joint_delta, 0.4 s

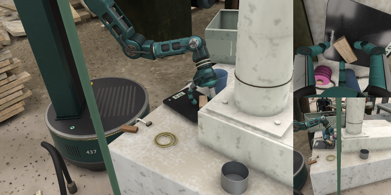R joints 18 25 76 -31 -75 -129, 521 -204 339, 0 0 -100, -37 93 0, 73, tips 0 -45 152, 39 22 152, -38 22 152. Torso joints 216. Camera 377 -1178 1033, -8 83 -55, 99 2 -12

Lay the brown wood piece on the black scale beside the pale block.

R528478633530406561500t500500500i500501500m500500500
